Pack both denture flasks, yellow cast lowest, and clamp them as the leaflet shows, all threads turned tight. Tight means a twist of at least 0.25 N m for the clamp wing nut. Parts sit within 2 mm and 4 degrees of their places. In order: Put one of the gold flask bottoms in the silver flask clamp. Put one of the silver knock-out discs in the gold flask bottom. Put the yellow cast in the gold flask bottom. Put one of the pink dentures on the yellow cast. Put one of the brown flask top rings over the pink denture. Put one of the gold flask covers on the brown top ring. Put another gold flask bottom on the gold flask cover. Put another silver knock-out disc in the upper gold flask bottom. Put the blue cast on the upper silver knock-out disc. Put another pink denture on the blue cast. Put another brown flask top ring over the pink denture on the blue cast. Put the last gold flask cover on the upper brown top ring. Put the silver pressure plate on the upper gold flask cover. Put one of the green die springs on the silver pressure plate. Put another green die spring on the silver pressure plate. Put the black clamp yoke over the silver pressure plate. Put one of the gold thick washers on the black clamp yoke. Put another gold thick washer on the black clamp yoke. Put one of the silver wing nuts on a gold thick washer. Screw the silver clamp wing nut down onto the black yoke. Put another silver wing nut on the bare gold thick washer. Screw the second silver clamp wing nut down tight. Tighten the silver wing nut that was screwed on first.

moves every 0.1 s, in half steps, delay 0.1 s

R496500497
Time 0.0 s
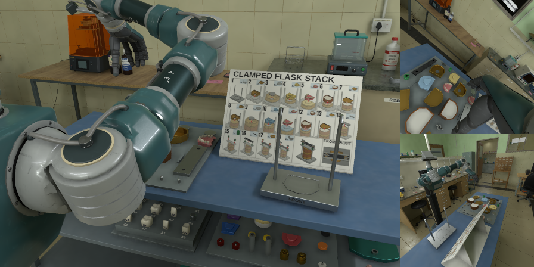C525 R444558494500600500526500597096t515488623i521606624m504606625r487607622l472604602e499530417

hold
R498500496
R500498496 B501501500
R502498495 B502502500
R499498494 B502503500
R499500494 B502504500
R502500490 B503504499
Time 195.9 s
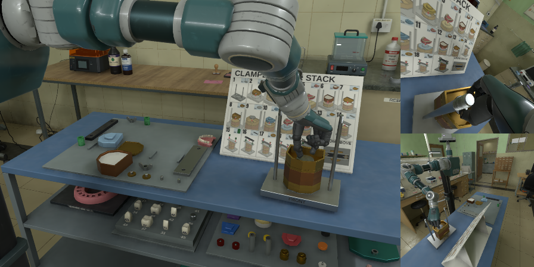C525 R567606451500600501591500542012t515528624i515566625m507543574r490540566l478539559e517517372

Rt500502500i500498500
hold
Rt500501500i500499500
Rt501505499i501494499m500500499r500501499l501501499
Rt500499500i500499500m499500500r501500500l501500500
Rt500504499i500495499m500500499r500500499
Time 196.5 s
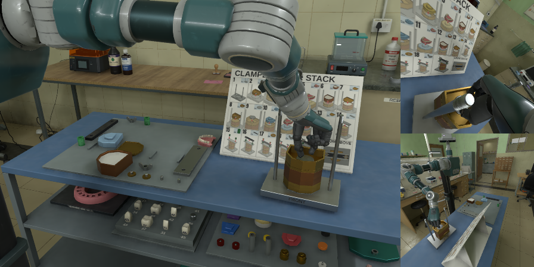C525 R567606451500600501591500542007t515531624i516562625m507544573r490540566l479539559e517517372

Rt499499501i499502501m500500501r500500501l500500501
Rt500501500i500498500r500501500
R496502498t501505499i501495499m500500498r500501498l500501498
R495508497t500499500i500501500m500500501r500499500l501500500
R495512497502500501500m500500501r500499500l500500501
R496510498i499505501l500499501
hold
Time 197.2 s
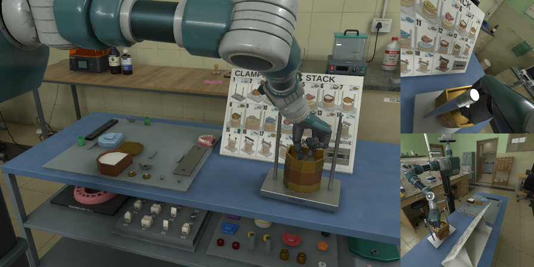C525 R567608451499600501591500542007t515531624i516562625m506544574r490540566l479539560e517517373

R496502498
Ri499502500
Ri499503500
hold
R498498499i499503501
R498480499
R496460498t501505499i501497499m500500498
R496448500t500500501i500499500m500500499
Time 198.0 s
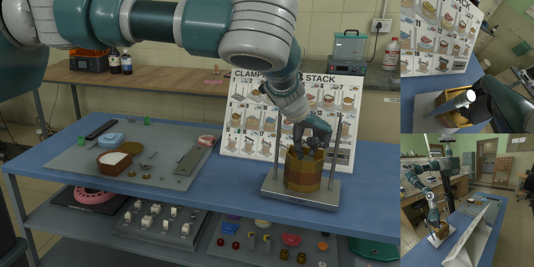C525 R567606451499600502591500542009t515530624i515564626m506544575r490540566l479539559e517517372

R496454500
R496472500t500498501
R496488498t500499500
hold
hold
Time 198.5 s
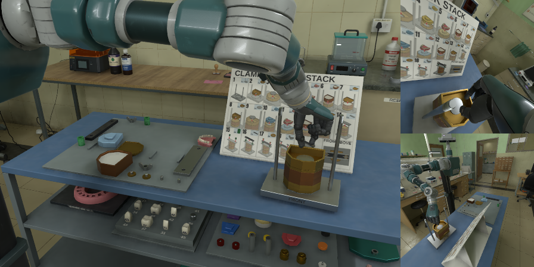C525 R567598451500600502591500542008t515530625i515563626m507544574r490540566l479539559e515518368

hold
R498518499
R497538501
R499546502
R499538502499500497500
R498526499
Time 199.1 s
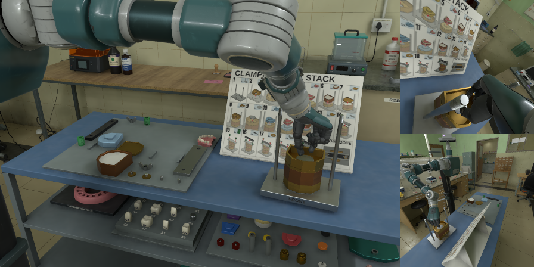C525 R567605451499600501591500542008t515530624i515563626m507544574r490540566l479539559e517517371

R496516498
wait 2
R496504498
R495504497
R492504498
hold
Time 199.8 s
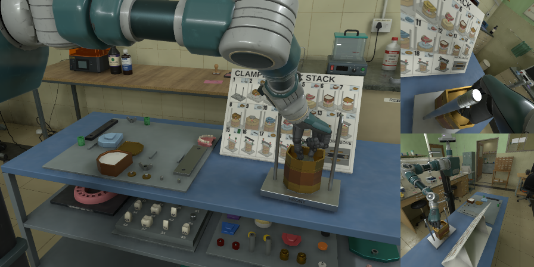C525 R567608451501600501591499542008t515530624i515563626m507544574r490540566l479539559e518517374

hold
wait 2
R494502499i500499499
R494496499
R495478497
R496460498
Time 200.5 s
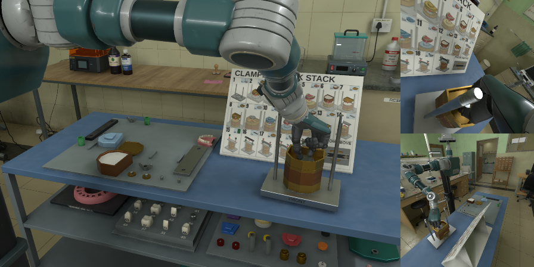C525 R566608451500600501591499542008t515531624i515563625m507544574r490540566l479539559e518517373

R496450498i500501501
R496456500
R496472500
hold
R498498499
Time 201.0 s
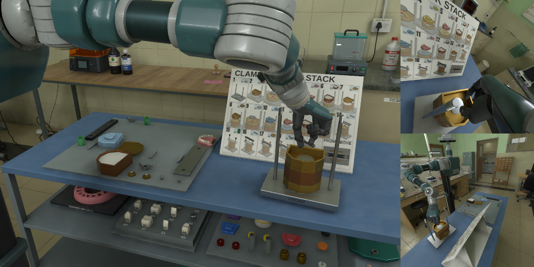C525 R566598451501600501591499542009t515530624i515564626m507544574r490540566l479539559e516517369

R498500499
hold
Rt500499500i500502500m500499501
Rt500490502i500512502m499500509
Rt500475502i502524502m498511533
Rt500467500i503530500m498538547
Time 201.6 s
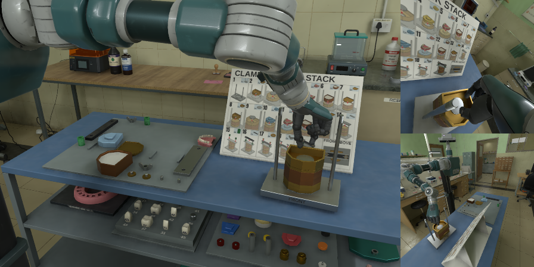C525 R566599451500600501591499542016t515526626i515570627m506543579r490540566l479539559e516517369

Rt500468497i505524499m498558541
Ri506520497m501547520
Rt500488497i505512497m502525503
Rm502512499
hold
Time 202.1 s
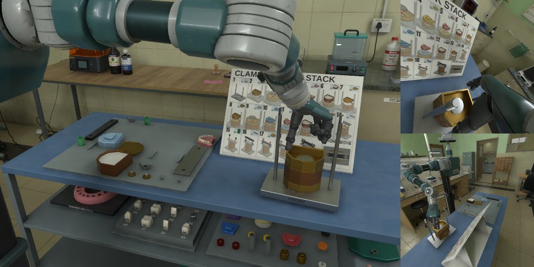C525 R566599451500600501591499542096t515489623i523603625m506599625r490540566l479539559e516517369

Rt500502501i501501500m500502500
R498500499500490500500t500501501i501503499m500501500
R499500497500474500500
R497502496500464500500
R498502495502460501500
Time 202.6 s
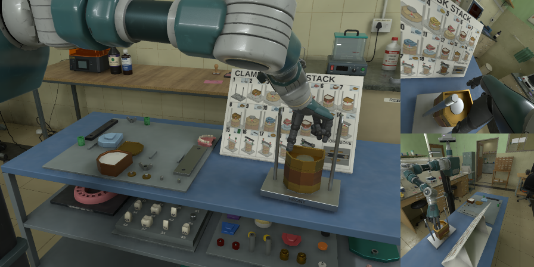C525 R566599451500600501586499552096t515489623i524604625m506605625r490540566l479539559e515517368

R497502496502460501500
R499500497500462500500
R498502499500462500500
R498502499500464500500
R496500498501474498500
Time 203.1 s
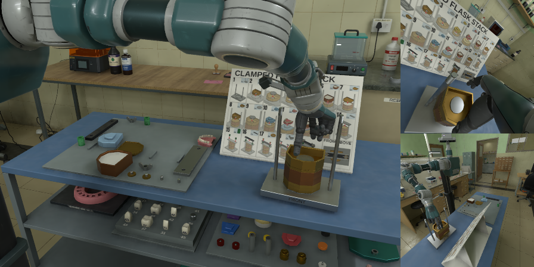C525 R567600450500600501564499577096t515489623i524605625m506605625r490540566l479539559e514515366

hold
hold
R496500500
hold
R496504500
R496514498
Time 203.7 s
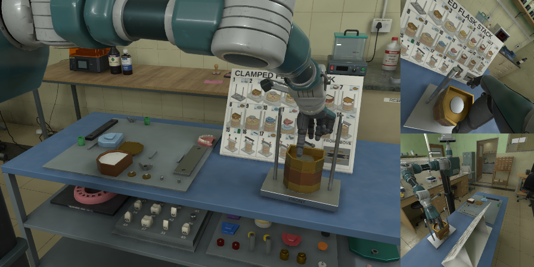C525 R567600450501600501557498582096t515489623i524605625m506605625r490540566l479539559e514515367

R496522498
R496526500
R495526502
R495528502
R496524500
